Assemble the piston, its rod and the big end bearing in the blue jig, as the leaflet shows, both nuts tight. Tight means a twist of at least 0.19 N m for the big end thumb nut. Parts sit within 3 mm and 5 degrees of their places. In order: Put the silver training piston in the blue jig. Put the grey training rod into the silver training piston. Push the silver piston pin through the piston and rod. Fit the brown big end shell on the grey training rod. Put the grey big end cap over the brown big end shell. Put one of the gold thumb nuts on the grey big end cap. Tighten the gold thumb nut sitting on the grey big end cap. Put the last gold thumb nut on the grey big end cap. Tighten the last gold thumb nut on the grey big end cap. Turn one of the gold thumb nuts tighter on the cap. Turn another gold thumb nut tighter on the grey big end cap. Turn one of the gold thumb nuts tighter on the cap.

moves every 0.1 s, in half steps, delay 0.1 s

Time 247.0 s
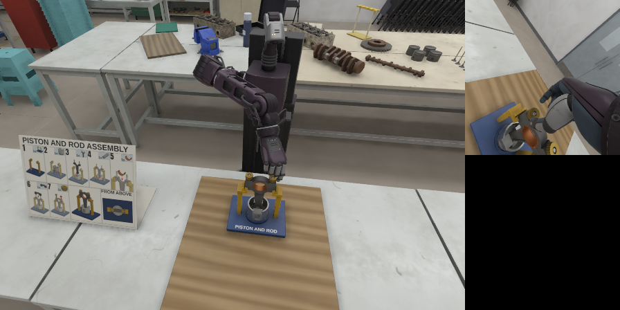C543 R529635383499600499530500405020t512517604i513562606m506536563r492534555l482532550e478589457

R497490531479464513500
R494490537475456517500t500504500i500494500
R495494541471454520500t500504500i500494500
R494502539469452519500i500494500e455488532
R491510535467452520500t500504500i500494500e456494529
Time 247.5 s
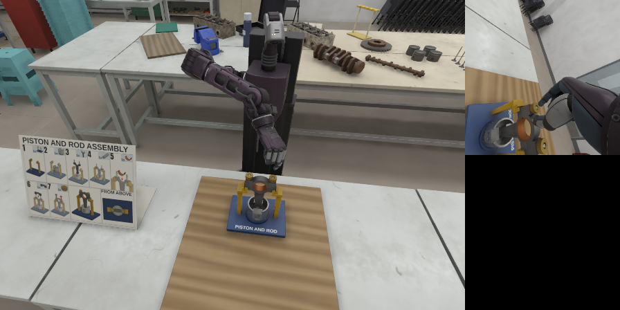C543 R527633392489595471568486428008t513523604i513553606m506536563r492534555l482532550e466585464

R491520531467454520500t500504500i501494500
R489532526466456522500t500504500i501494500
R489540519465458524500t500504500i501493499
R488550512464460526500t500504500
R488558503462464527500t500504500
